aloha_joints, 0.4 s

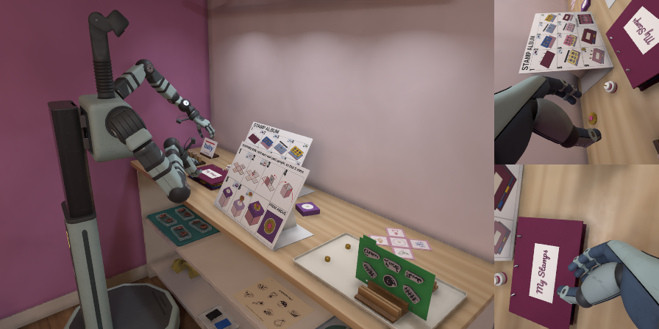R joints 27 19 113 123 -11 95 3, 435 24 97, 73 58 -37, 2 -56 -83, 25, tips 13 21 104, 18 58 105, 3 58 105, -10 58 102. L joints 129 21 -9 89 -36 -14 -72, 591 252 174, 27 4 -96, -48 87 -10, 53, tips 13 -9 105, 20 -75 106, 5 -74 105, -9 -34 55. Torso joints 777. Base. Camera -218 -1464 690, 50 80 -34, 85 -53 0
[2.249, 0.367, -0.149, 1.551, -0.626, -0.242, -1.263, 0.66, 0.013, -0.009, 0.105, 0.020, -0.075, 0.106, 0.005, -0.074, 0.105, -0.009, -0.034, 0.055, 0.477, 0.324, 1.981, 2.141, -0.191, 1.665, 0.061, 0.31, 0.013, 0.021, 0.104, 0.018, 0.058, 0.105, 0.003, 0.058, 0.105, -0.010, 0.058, 0.102, 0.777, 0.000, 0.000, 0.000]

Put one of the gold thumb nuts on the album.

[2.453, 0.316, -0.086, 1.759, -0.288, 0.075, -0.736, 0.42, 0.013, -0.016, 0.105, 0.020, -0.063, 0.105, 0.005, -0.062, 0.105, -0.009, -0.034, 0.055, 0.619, 0.464, 1.885, 2.131, -0.029, 1.465, -0.112, 0.31, 0.013, 0.021, 0.105, 0.018, 0.058, 0.105, 0.003, 0.058, 0.105, -0.010, 0.058, 0.102, 0.777, 0.000, 0.000, 0.000]
